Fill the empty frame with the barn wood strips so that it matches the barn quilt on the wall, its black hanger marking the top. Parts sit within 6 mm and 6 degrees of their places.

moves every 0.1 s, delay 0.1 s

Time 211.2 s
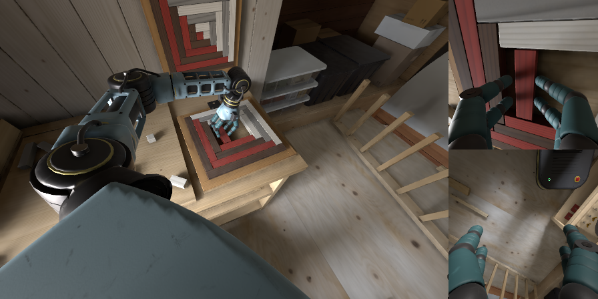C555 R608585228500600500421500562112t519434631i519566631m481566631r481434631e602551155 L498625361474596489588528539033t518525631i519476631m481476631r481525631e442563337 E538555

L485499492t500501500
L488500494
L491500496
hold
hold
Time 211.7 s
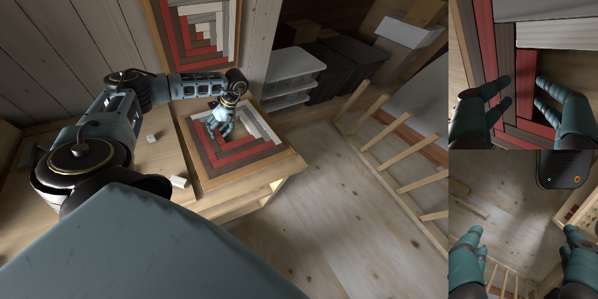C555 R608585228500600500421500562112t519434631i519566631m481566631r481434631e602551155 L493625359470595488587532538035t518526631i519475632m481475631r481525631e440562337 E538555

hold
Lt500499500
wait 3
L499500499
hold
hold
L501498500
L502496500
L503490500
L501485500501499499500
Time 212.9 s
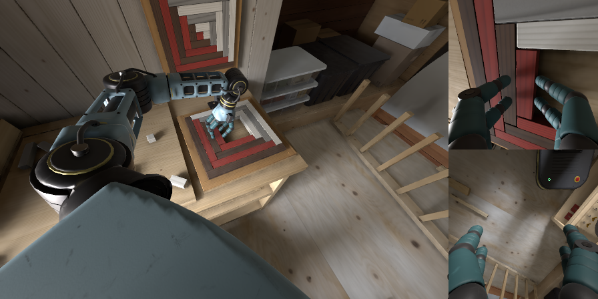C555 R608585228500600500421500562112t519434631i519566631m481566631r481434631e602551155 L493624359470595487587532538034t518525631i519475632m481475631r481526631e439562337 E538555

L500483500502499495500
L498484499504500490500
L498484499506500486500
L498483498507500483500
L498484498507500484500
